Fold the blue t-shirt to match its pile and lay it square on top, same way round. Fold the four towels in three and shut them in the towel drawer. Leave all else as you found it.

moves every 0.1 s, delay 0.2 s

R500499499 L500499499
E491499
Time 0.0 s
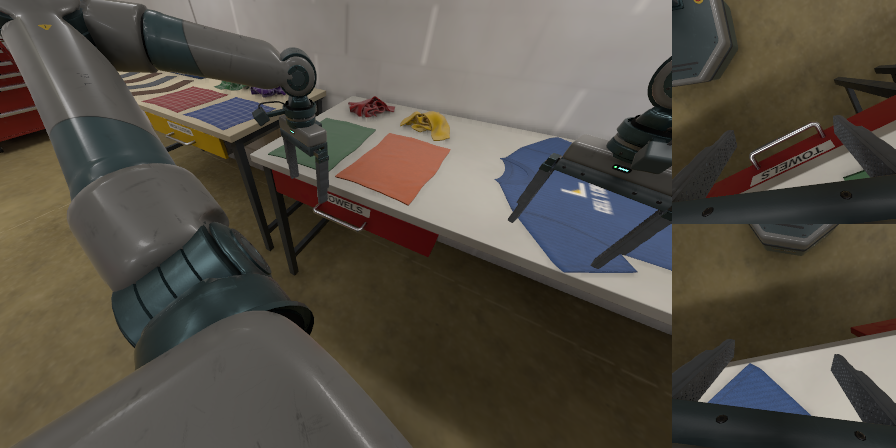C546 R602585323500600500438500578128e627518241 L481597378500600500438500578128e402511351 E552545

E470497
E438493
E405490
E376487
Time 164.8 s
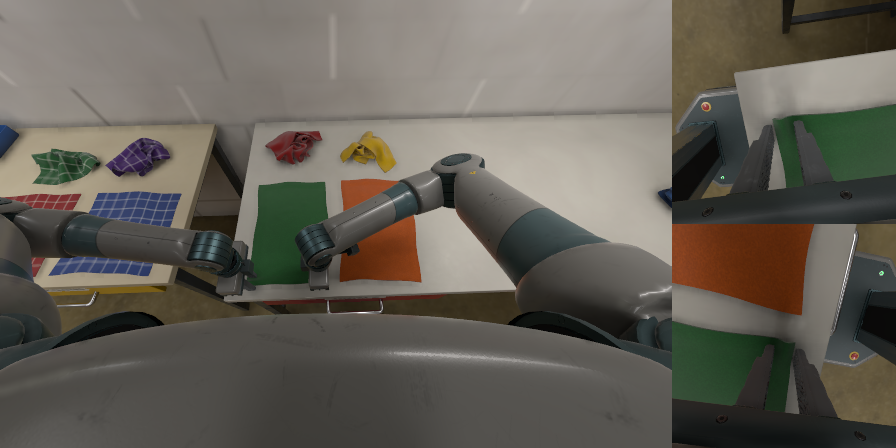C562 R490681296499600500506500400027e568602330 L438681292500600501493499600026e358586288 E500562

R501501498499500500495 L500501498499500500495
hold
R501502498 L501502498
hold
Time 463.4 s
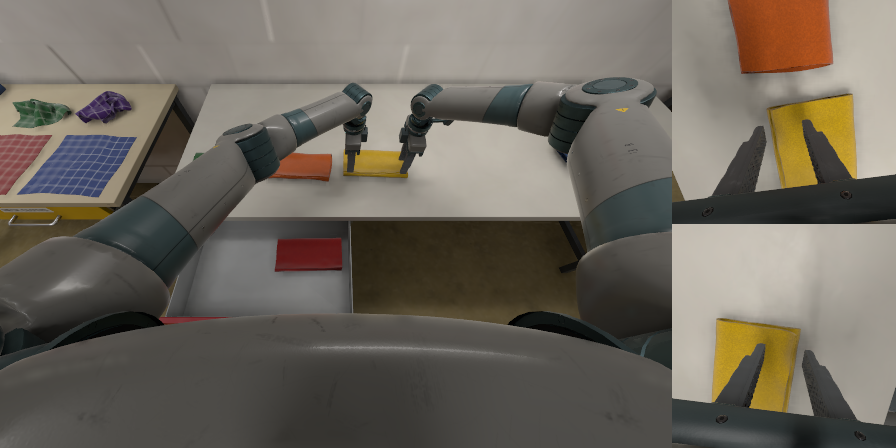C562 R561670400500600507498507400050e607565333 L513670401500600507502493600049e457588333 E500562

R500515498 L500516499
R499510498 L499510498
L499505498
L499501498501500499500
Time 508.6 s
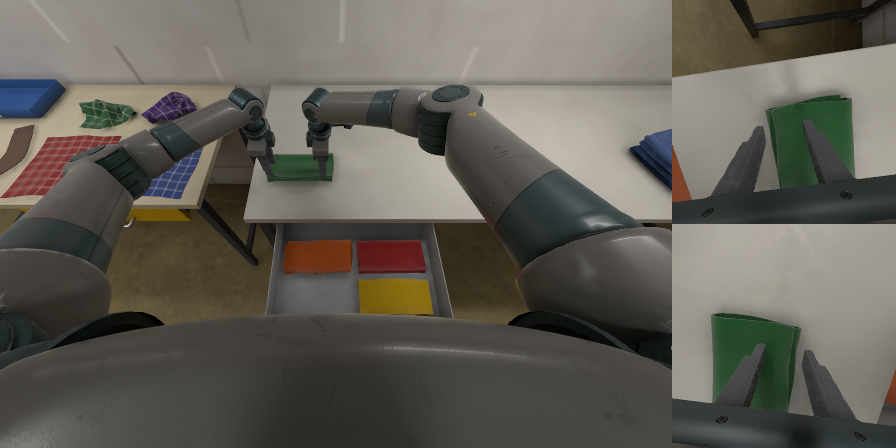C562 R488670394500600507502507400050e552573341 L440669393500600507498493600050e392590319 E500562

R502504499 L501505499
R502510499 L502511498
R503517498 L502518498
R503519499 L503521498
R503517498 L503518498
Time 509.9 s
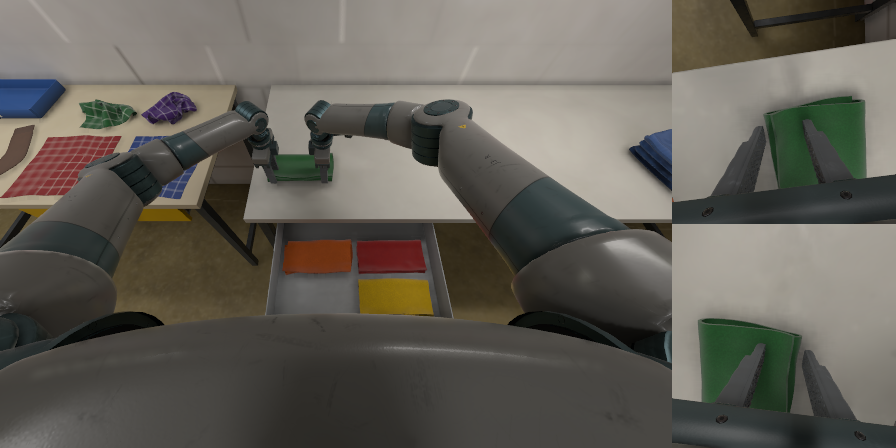C562 R489678394500600507502507400050e550579339 L441678393500600507498493600050e395594319 E500562

R501501498 L501501499
R501502499 L501502499
R501503499 L501503499
R501503499 L500503499
R501503499 L500503499
R501503499 L501503499
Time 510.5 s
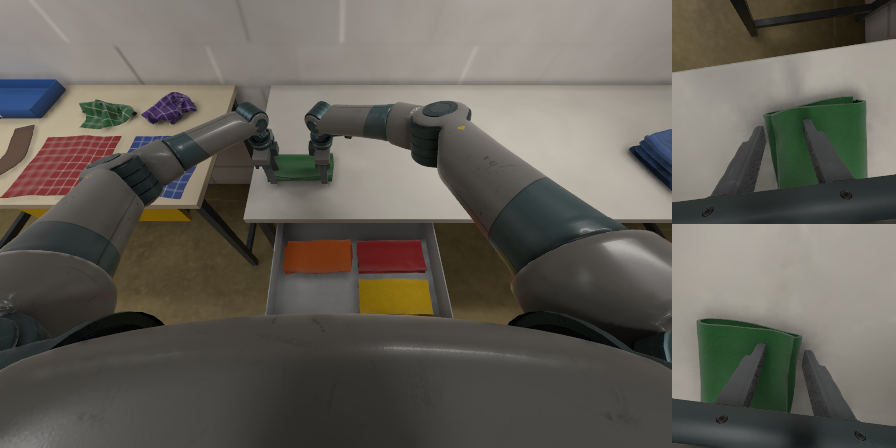C562 R489679394500600507502507400050e550579339 L441679393500600507498493600050e395595319 E500562

R501503499 L501502499
hold
hold
L501502499
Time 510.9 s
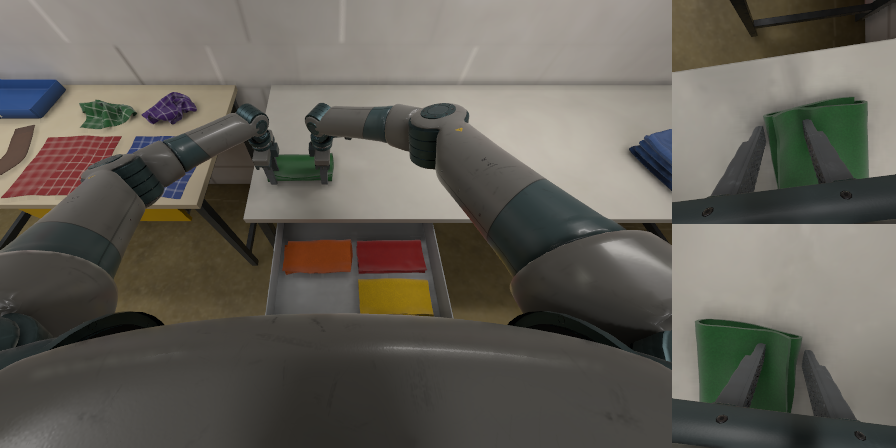C562 R489680395500600507502507400049e549580339 L441680394500600507498493600050e395595319 E500562

hold
R501502499500500500496 L501502499500500500496
hold
hold
L500502498499500501497
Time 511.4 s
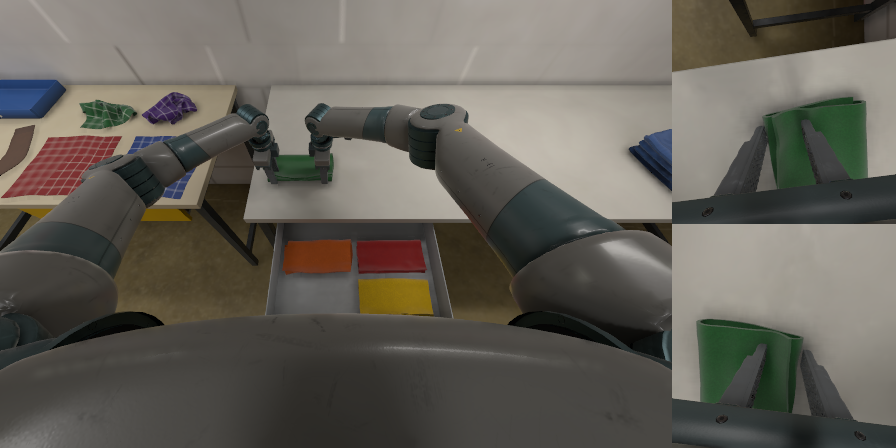C562 R489680395500600507502507400045e549581339 L441680394500600508498492600046e395595319 E500562

hold
L501503498
R501502498499500501496 L501503498499500500497
hold
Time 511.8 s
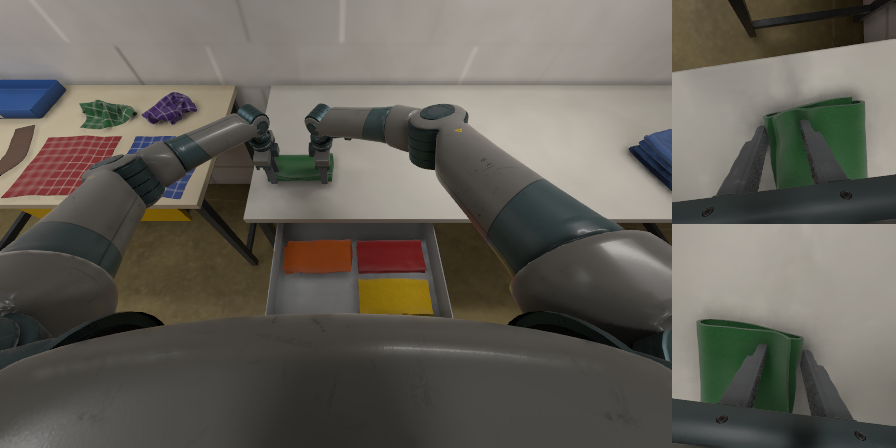C562 R489680395500600508502508400045e549581339 L441680394499600508498492600043e395595319 E500562

R501502497499500500497 L500502498
R501502497499500500490
R501502497499500500496 L500502498499500500494
R501502497499500500504
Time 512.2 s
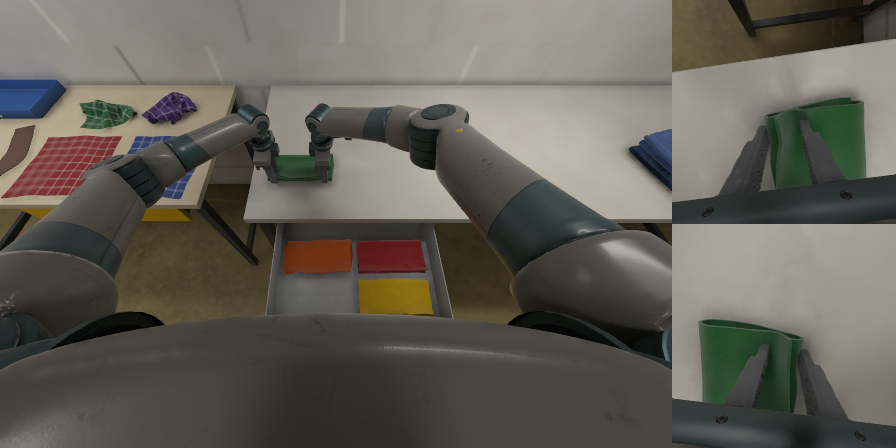C562 R489680395499600508501508400032e549581339 L441680394500600508498492600041e395595319 E500562

L501503497
hold
R502502498499500500494 L501503497499500500495
hold
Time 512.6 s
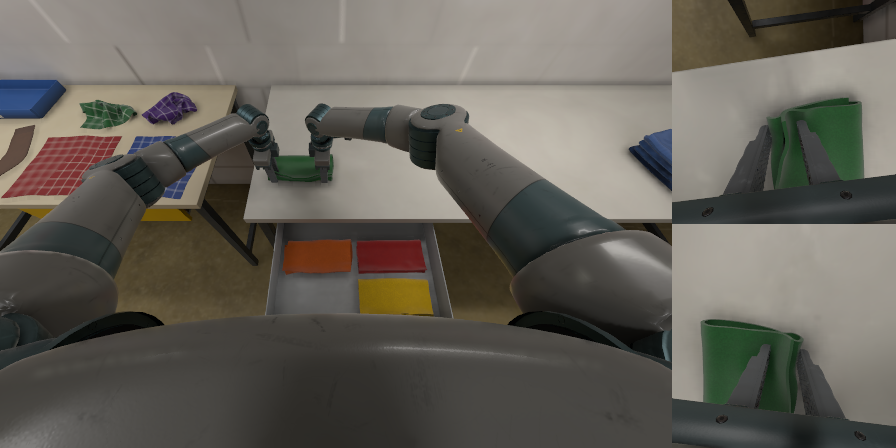C562 R489680395500600508501508400036e549581339 L441680394500600508498492600035e395595319 E500562

R502503498500500500490
hold
R502502497499500500504 L500503497499500500495
hold
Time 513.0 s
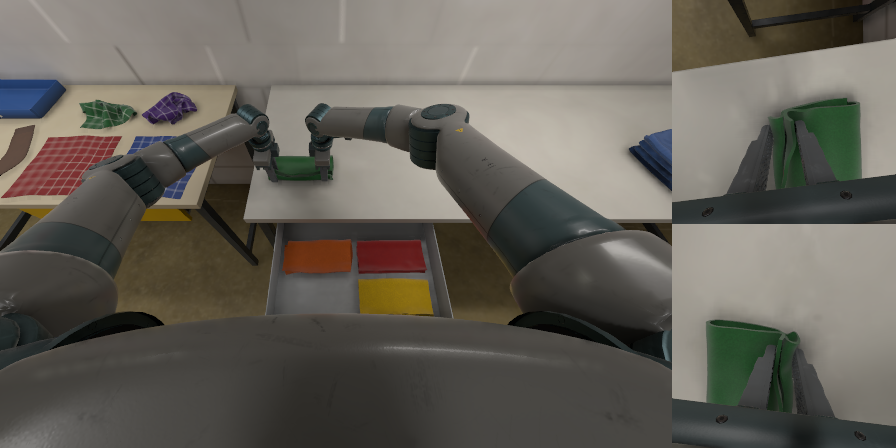C562 R489680395499600508501508400023e550581339 L441680394500600508498492600031e395595319 E500562

hold
R502503498
R502503498500500500494 L500502497498500501495
L500503497
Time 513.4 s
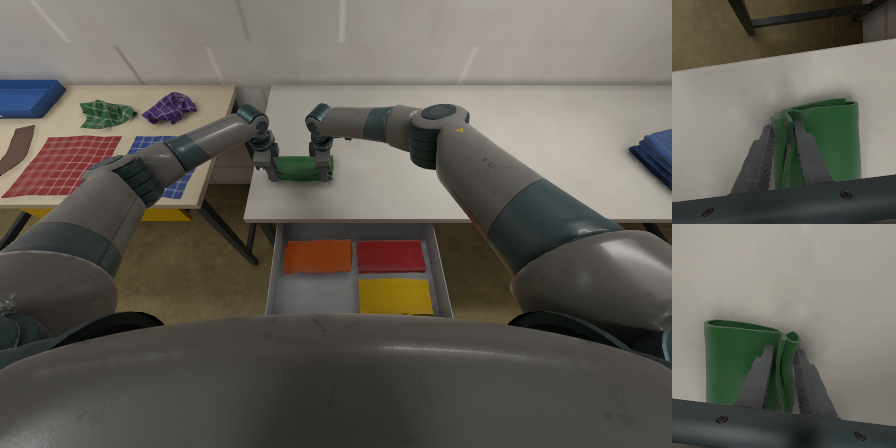C562 R489680395499600507502507400028e550581339 L441680394500600509498491600026e395595319 E500562

hold
R502502498
R502502498499500499494 L500503498499500500494
R502503498
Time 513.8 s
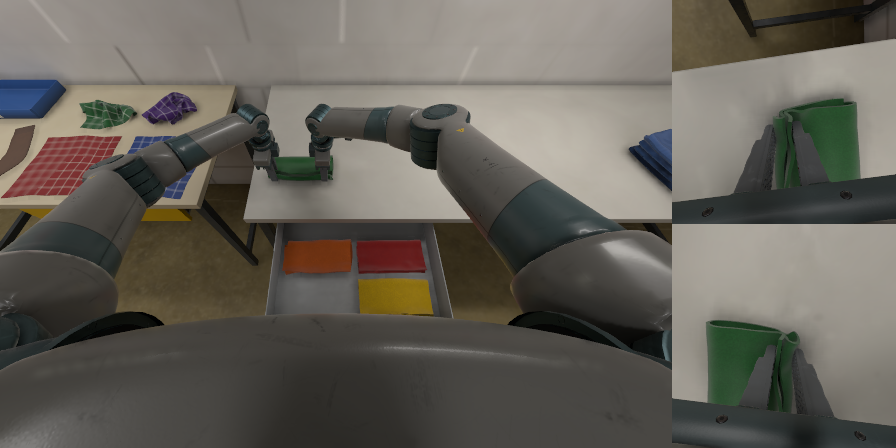C562 R489680395499600508502508400023e550581339 L441680394500600508498492600022e396595319 E500562

hold
L500503497
R502502497499500500494 L500503497499500500494
hold
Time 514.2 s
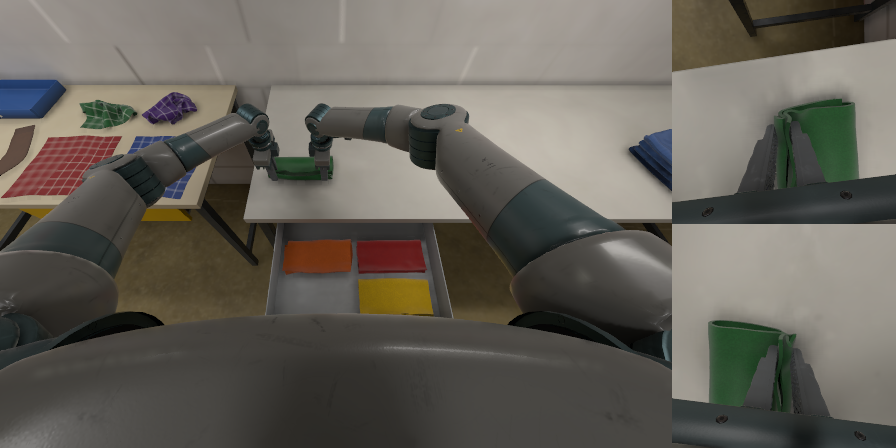C562 R489680395500600508502508400018e549581339 L441680394500600508498492600018e396595319 E500562

R502503497 L500503498
hold
R502503497499500500492 L500503498499500501492
hold
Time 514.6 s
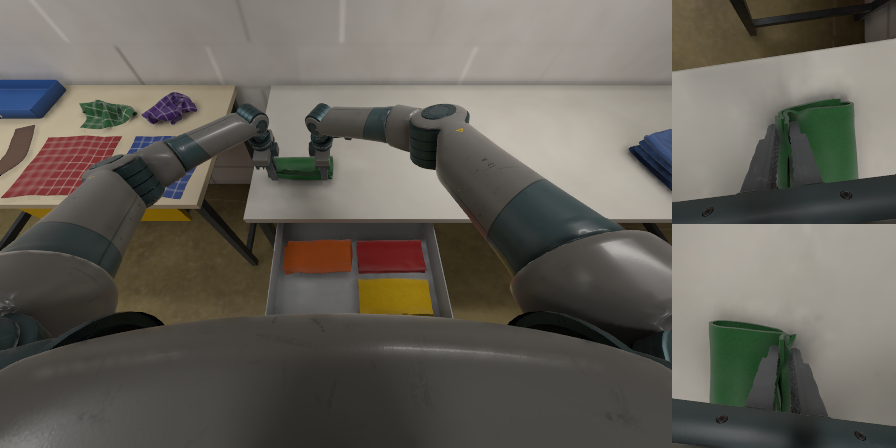C562 R489680395499600508502508400015e550581339 L441680394500600508498492600015e395595319 E500562

hold
R502503498 L500503497
R502503498499500500494 L500503497500500500495
hold
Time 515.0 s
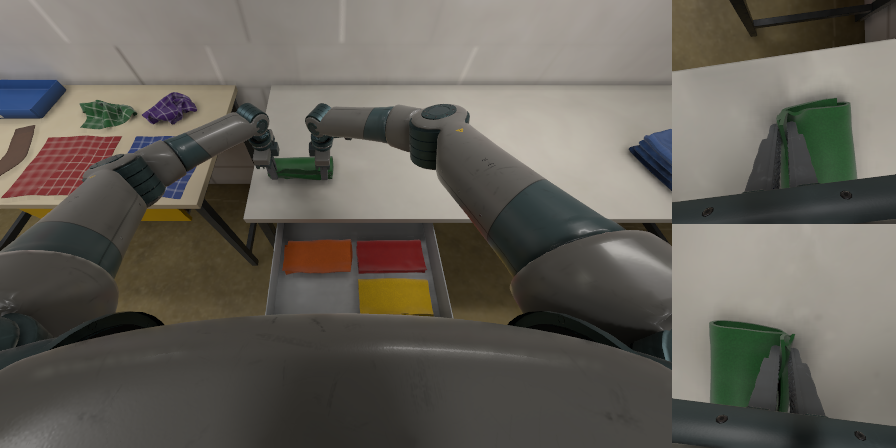C562 R489680395499600508502508400012e550581339 L441680394500600507498493600009e396595319 E500562

hold
hold
L500503498499500501500
hold
hold
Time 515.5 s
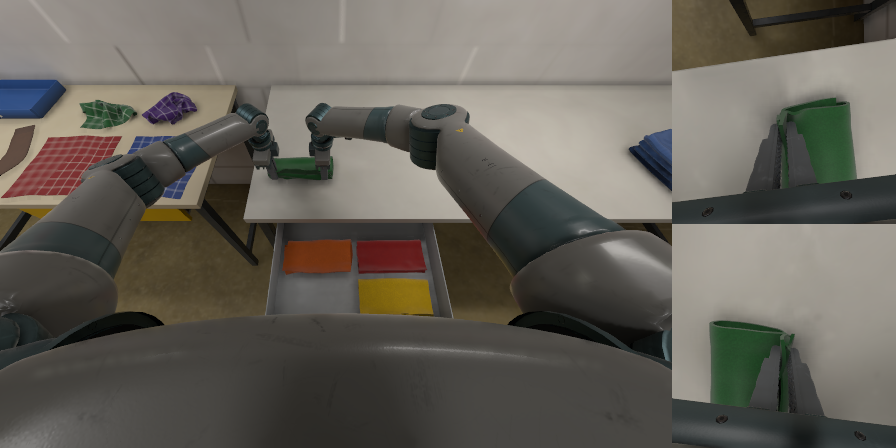C562 R489680395499600507502507400011e550581339 L441680394500600508498492600008e395595319 E500562

hold
R502501498 L500502498
R502499498500500499500 L500500499
R502496499 L500497500
R502492500 L500493500
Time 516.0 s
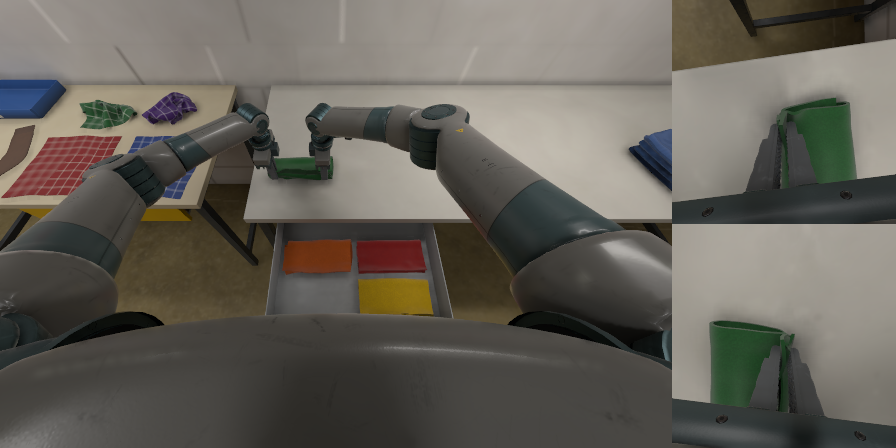C562 R489680395499600507502507400011e550581339 L441680394500600508498492600008e396595319 E500562

R502487501501500500500 L500488501501500500500
R502482502 L501482502502501500500
R501476501502500499500 L501477502
R501472500502500499500 L501472501502500501500
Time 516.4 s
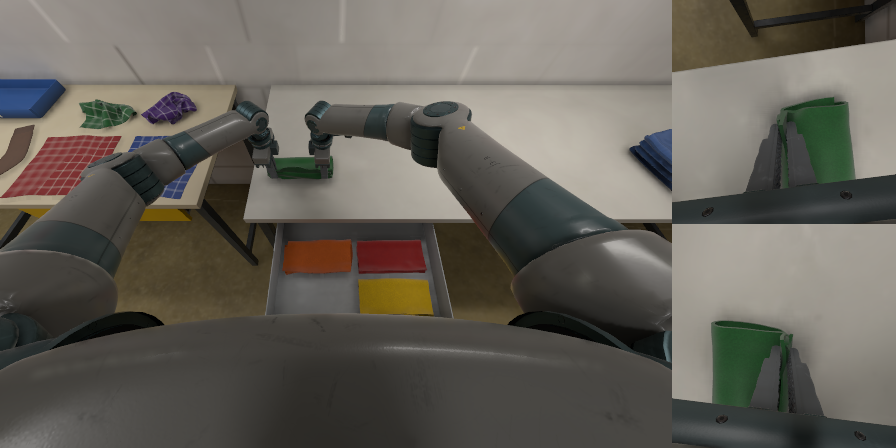C562 R489678395500600508502508400010e551579339 L441678394500600507498493600008e395594319 E500562

R501467498 L501468498
R501465495 L501465495
R501462490e511476506 L502463490
R502462485 L502461485500501500500
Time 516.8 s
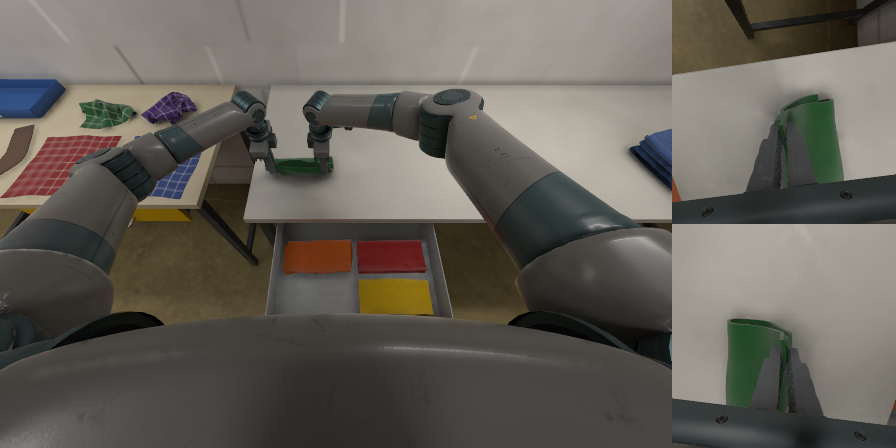C562 R489669396501600510502510401010e554574341 L441670395499600509498491600008e393591319 E500562

R505465478 L505464478
R508470471500500500500 L508469472
R513476466 L512476467501500500500
R516480464500501500500 L516480465
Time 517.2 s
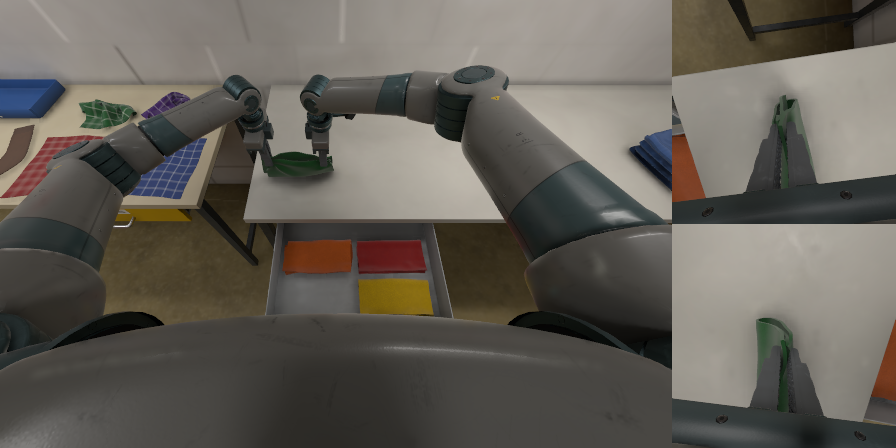C562 R489657392501599511502511401010e560565343 L442657391499599510499490599008e388586318 E500562

R518485462500501500500e530489499 L518486463
R518489461e526488499 L518489461
R516494459500500500500e524492498 L516494460500501500500e493502494
R514498458500500500500 L513497459501501500500e491503492
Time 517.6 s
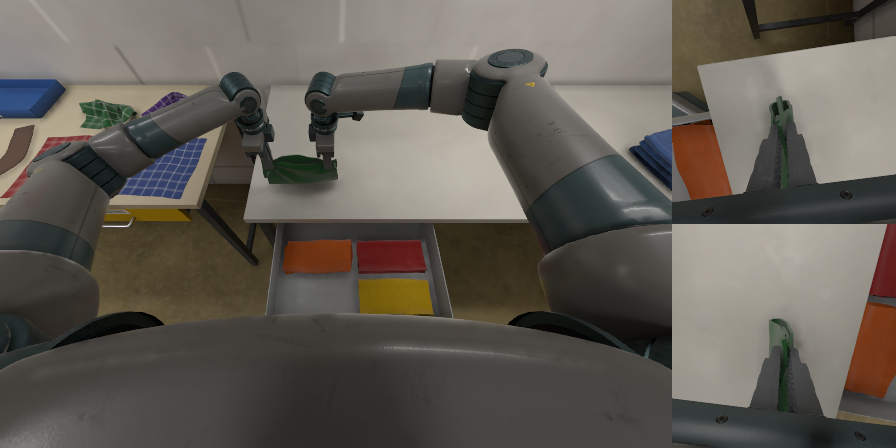C562 R494650381500599512501512401010e570560343 L446650380499599512499488599008e383585316 E500562

R512500457501500500500 L512500458
R511502457 L511502457501500500500
R510503457501500500500 L509503457
R509504457 L509504457501500500500
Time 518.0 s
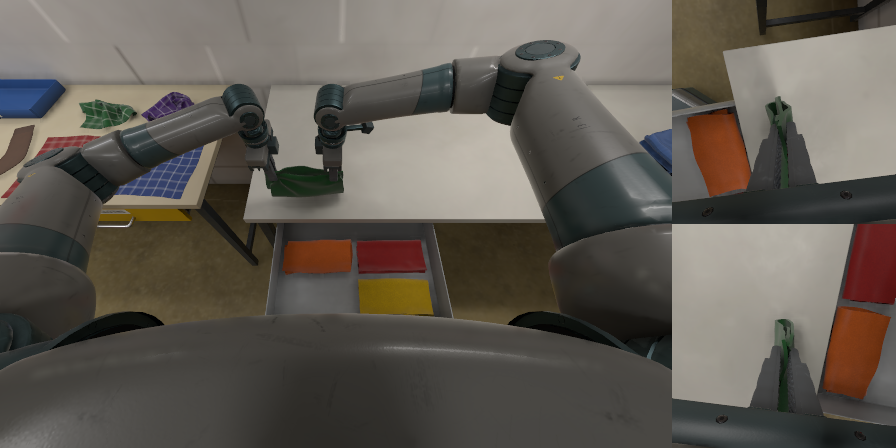C562 R499649367500599513501513401010e579557343 L451649367499599513499487599008e380586313 E500562

R509505457501500499500 L509505457
R508506457 L508506458501500500500
R508508458501500500500 L507508458501500500500
R508509458501500500500e503509498 L507509458502500500500
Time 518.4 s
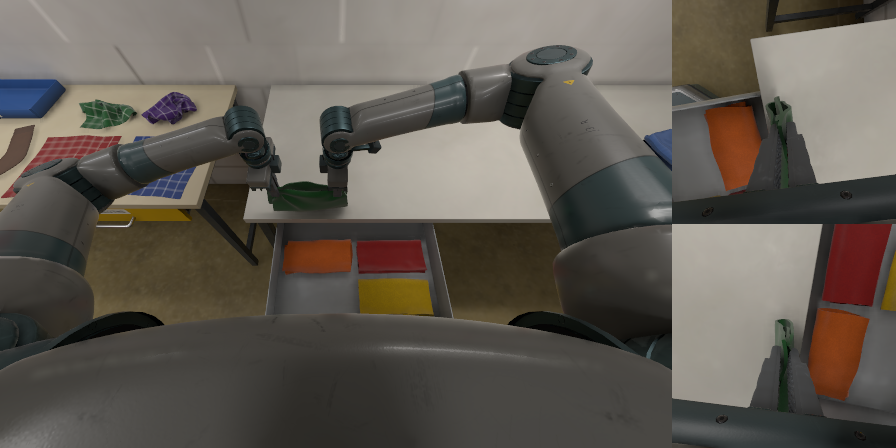C562 R502650353500599514501514401010e583559342 L454650353499599514499486599008e377589309 E500562

R508512459502500500500e501512498 L508512459502500500500
R507515461503500500500e498515498 L508515461503500500500
R507520463503500500500 L507520463503500500500
R507523465503500500500 L506522465504500500500
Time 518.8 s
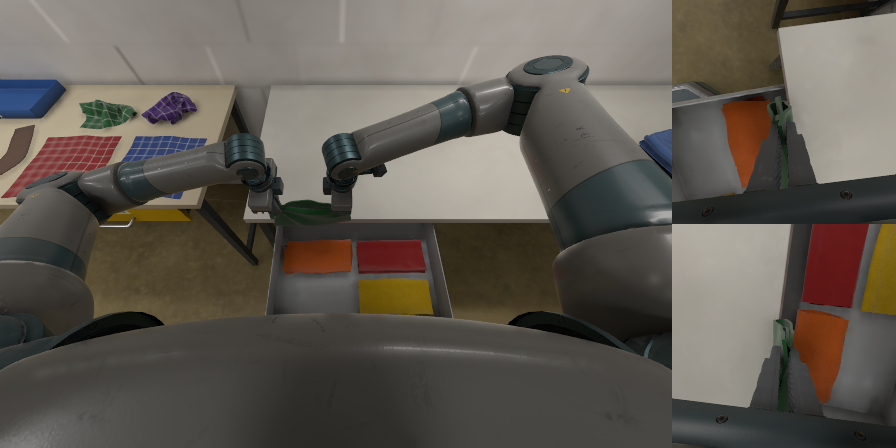C562 R505653340500599516501516401010e584562341 L457654339499599516499484599008e376594305 E500562

R506525466503500500500 L506525466
R505527467503500500500 L505526467503500500500
R504528467503500500500 L504528468503500500500
R504528468503500500500 L503528468504500500500
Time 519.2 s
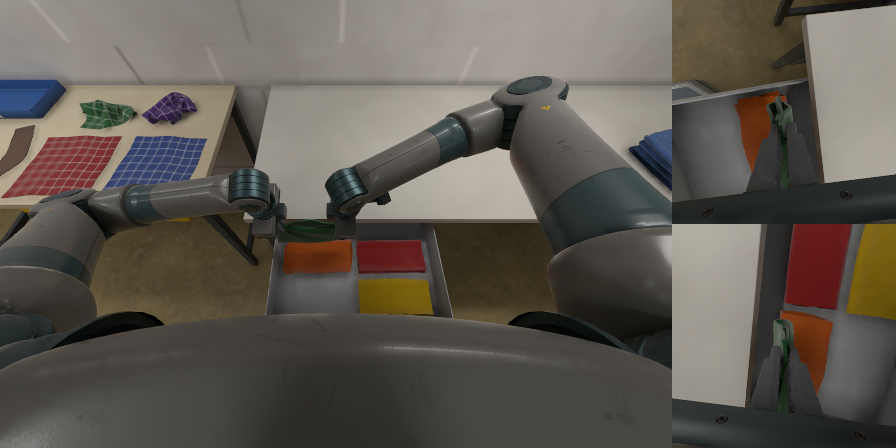C562 R507661328500598520501520402010e583570340 L459661327499598520499480598008e376601300 E500562

R503528469505499500500 L502528469506500500500
R502528469507500500500 L502528469507500500500
R501529470508500500500e481537489 L501528470508500500500
R500529471509500500500e479537488 L500529471509500500500
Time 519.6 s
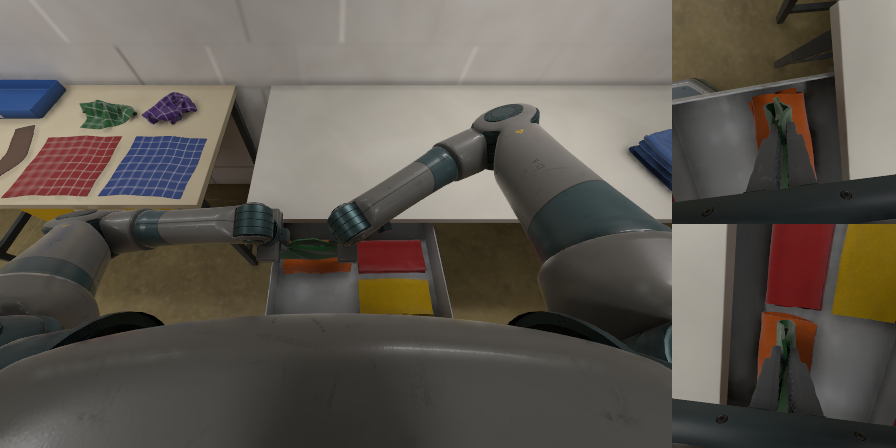C562 R508670318500597524501524403010e581581338 L460671317499597523499477597008e377609294 E500562

R500530473509500499500 L500529473509501500500
R500530474508500500500 L500530475509501500500
R501531477506500500500 L500531477507500500500
R502531479 L500531479
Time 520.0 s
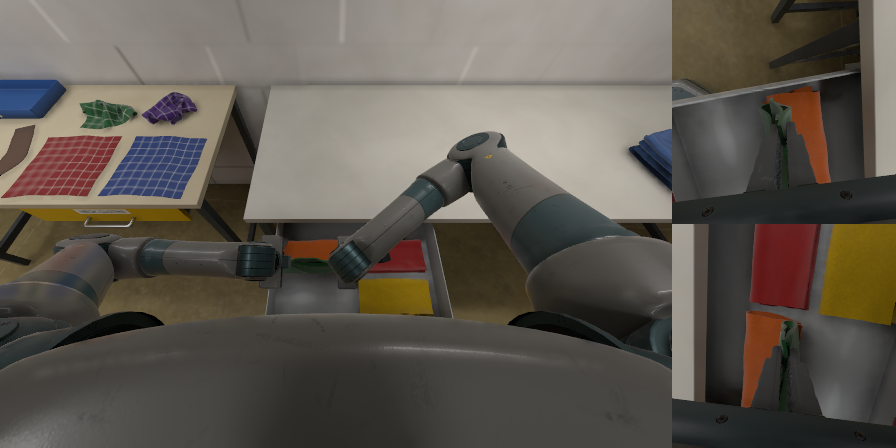C562 R508681308500594533501533406009e574594334 L460681307499595532499468595008e377617285 E500562

R501531482 L500531482e501510485
R501530485 L501529485
R501527486 L500527486499501500500
R501525486499500500500e503520485 L500525486
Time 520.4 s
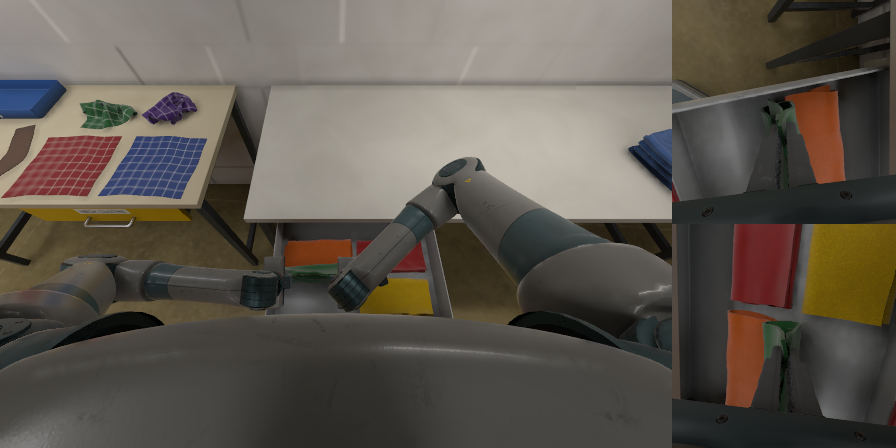C562 R509691301500593538501538407009e570606328 L460692301499593538499462593008e377622277 E500562

R501522485496500500500e510521483 L500522484497500500500
R501520484494500500500e512517486 L500519484495500500500
R501516484493500500500 L501516484493500500500
R500514485493500501500 L500514485493500500500
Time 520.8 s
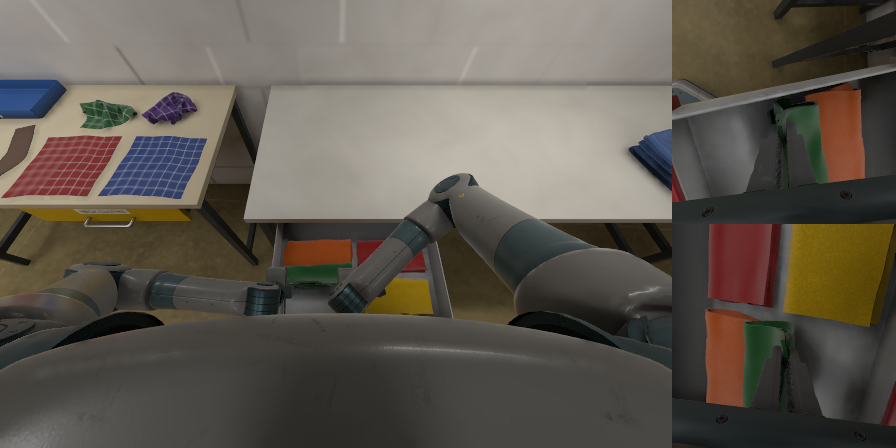C562 R509700297501593536501536407009e571613323 L460701296499593536500464593007e378624273 E500562

R501511486494500500500 L500511486494500500500
R501509487495500500500 L500509487494500500500
R501507489496500500500 L500507489
R501505491496500500500 L500505492496500500500
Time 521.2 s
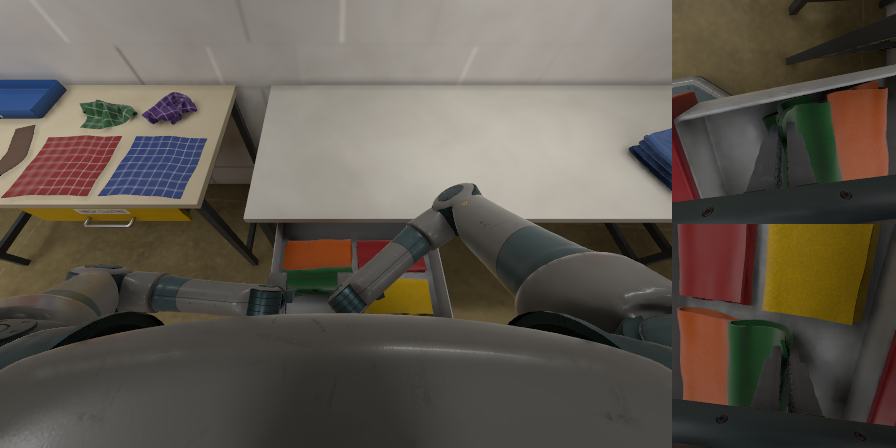C562 R509706292501596529501529404009e573616320 L460706291499596529499471596007e378625272 E500562

R501504494 L501503494
R501502495 L501501496498500500500
hold
L500500498
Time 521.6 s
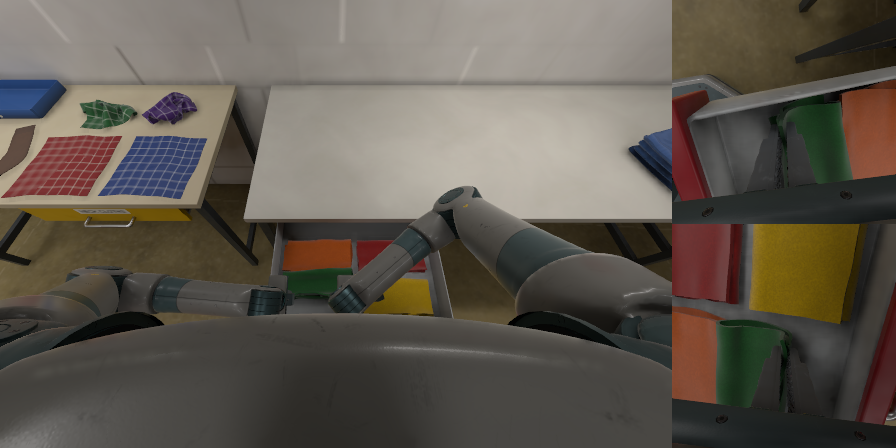C562 R509708289501597525501525403009e574617319 L460708288500597525499475597007e378625272 E500562

hold
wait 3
R501499498499500500500 L500499498498500501500
R501499496498500500500 L500499497
R501499494496500501500 L501498495496499500500
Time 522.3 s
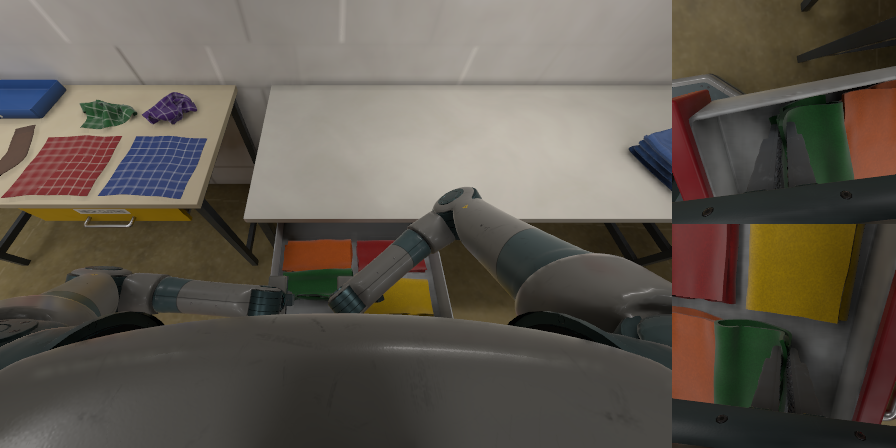C562 R509708288501597524501524403009e574617319 L460709288500597524499476597007e378625272 E500562

R500499491495500501500 L501498493495499500500
R501499489494500501500 L501498492493499500500
R500499487493500501500 L500498492493500500500
R501499488493500501500 L500498492493500500500
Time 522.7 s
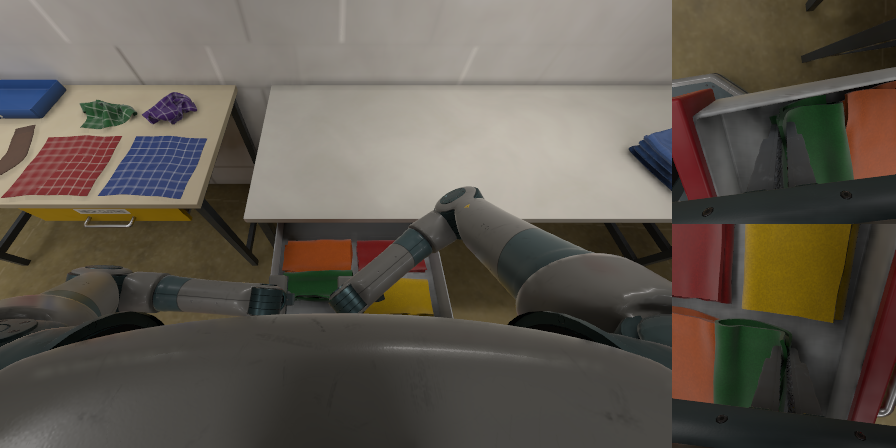C562 R509708287500598521501521402009e575617319 L460708287499598521499479598007e378625272 E500562

R501499489494499500500 L500499492493500500500
R501499491495499500500 L501499494
L501499496496500500500
R501499496498500500500
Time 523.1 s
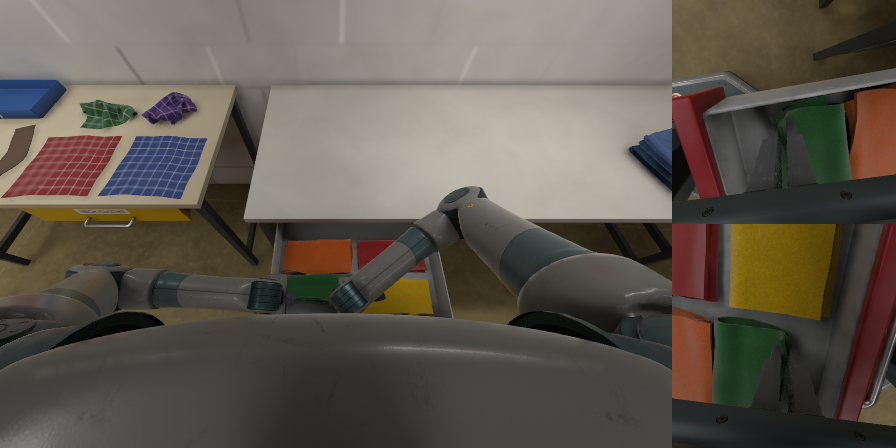C562 R509708283499599513501513401009e577617319 L460708284500599513499487599007e378624274 E500562

hold
hold
hold
R501500499500500500520 L500499499500499501521
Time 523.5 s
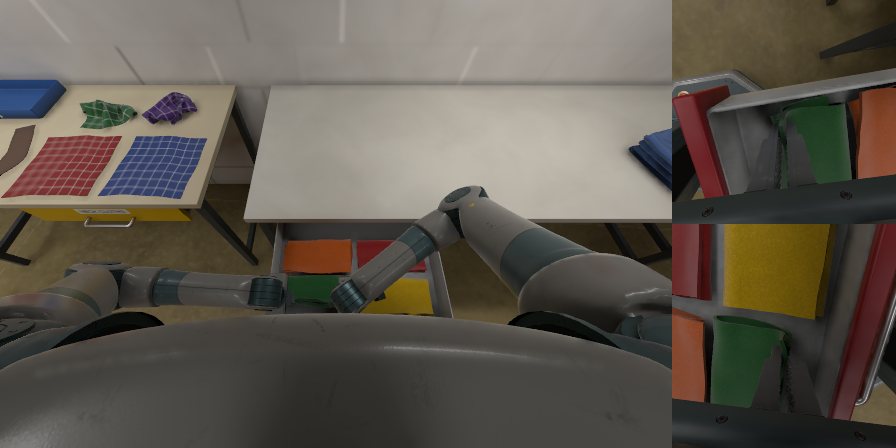C562 R509708281500600510502510401009e577616319 L461708283500600510499490600007e378624274 E500562

hold
hold
L501499499500500500500
hold
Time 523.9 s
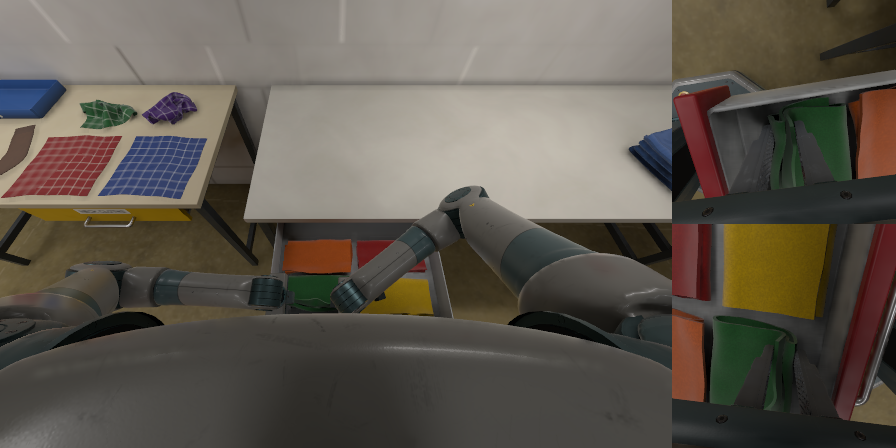C562 R509708281500600510502510401029e577617319 L460708283499600510498490599028e378624274 E500562

R500499500
hold
hold
hold
hold
hold
hold
hold
L500500499
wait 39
R500499498498500500500 L501498497498500500500
R500499496495501500500e501494504 L501498495495500500500
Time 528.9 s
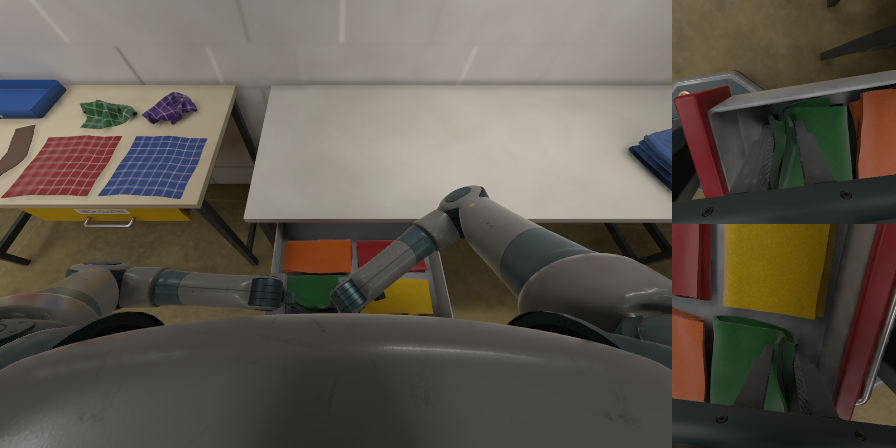C562 R509708281500600510502510400029e577616319 L460708283499600510498490599028e378624274 E500562

R501498494493501500500 L501497492493500500500
R501498493492500500500 L501498489492500500500
R501497491492500500500 L500497487492500500500
R500496491493500500500 L500496487493500500500
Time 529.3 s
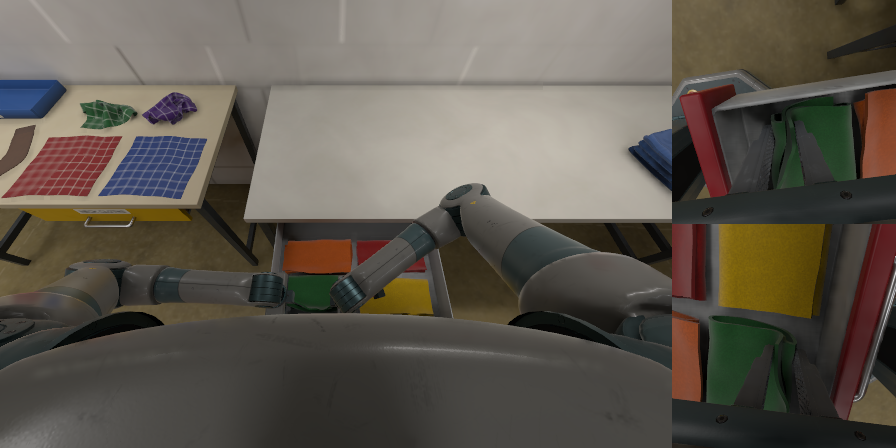C562 R509708280500600504501504400029e577615320 L461708281500600504498496600028e378624275 E500562

R500494492 L500494488495500500500
R500491493 L500491490
R501486495 L501487493e499497505
R501481497 L501482496
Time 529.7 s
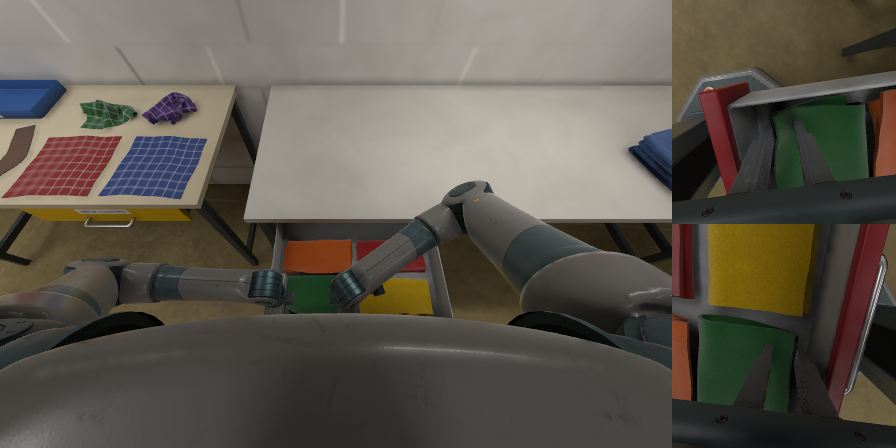C562 R509707278500600497501497400029e578614321 L460706278500600497498503600028e378623276 E500562

R501474500 L501475500
R501468501 L501470503
R501464502e499481514 L501464508
R501463501 L500461513501500500505
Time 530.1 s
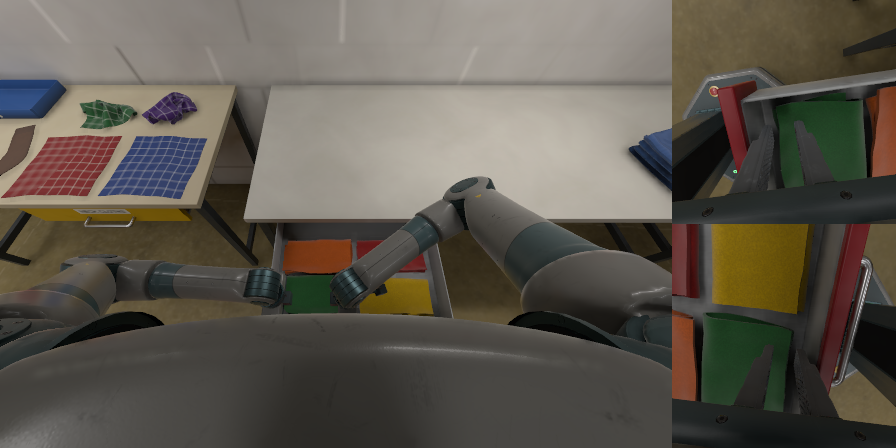C562 R509700277500600497501497400029e578612322 L461700277500600497498503600028e377622277 E500562

R500467500501500500500 L495461521503500501500
R500473499503500500500 L490465526504500501503
R501480498503500500500 L485470531505500501500
R501484499503500500500 L482474532505500500500
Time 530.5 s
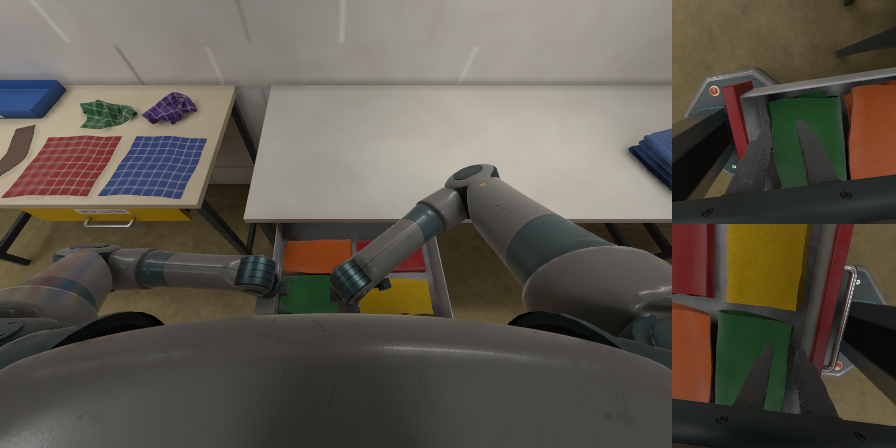C562 R509688278500600498501498400029e578607326 L460687282500600498498502600036e376618281 E500562

R501487499503500500500 L480477532505500500500
R500489499503500500500 L480479531504500500503
R500491498 L483483527503500500500
R501493499502500500500 L486486522502500500500
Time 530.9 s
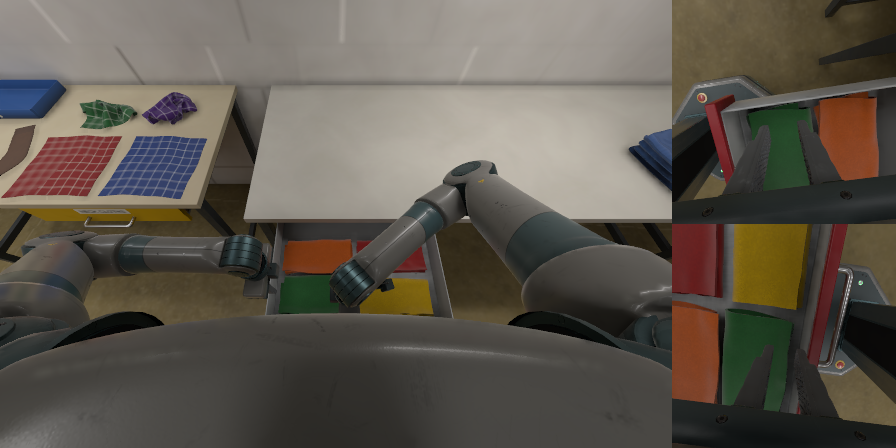C562 R509683277499600501501501400029e576605327 L453679292500600504498496600039e370610284 E500562

R501495499 L490491516502500500500
R501497499 L494493511
hold
hold
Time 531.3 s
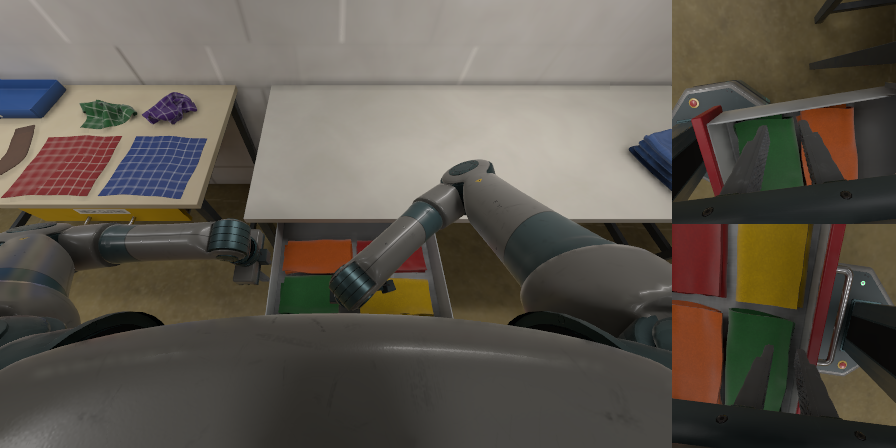C562 R509680277500600503501503400029e575605328 L448674300500600506498494600039e365603285 E500562

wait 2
R502500497
R503500494501500500500
R505500488
R507500483502500500500
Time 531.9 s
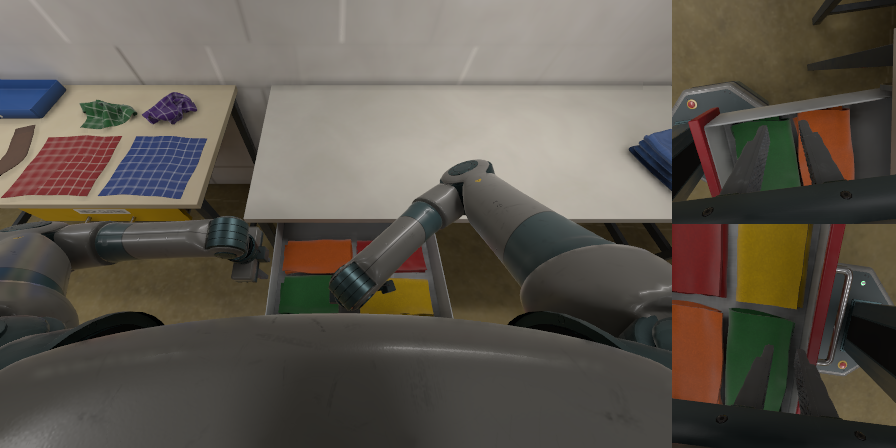C562 R509680277500600503501503400029e575605328 L448674301500600507498493600039e364602285 E500562

R510501476502500500500
R511503472503500500500e492518489
R513504468503500500500
R514506467504499499500
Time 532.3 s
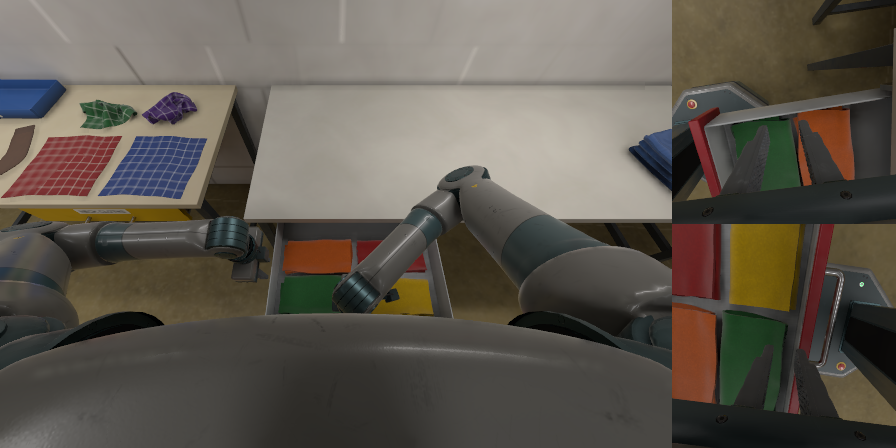C562 R511681272500600505501505400029e574609325 L448674301500600507498493600039e364602285 E500562

R514508467505500499500
R514510468506500500500
R513512469506500500500
R513515471506500500500
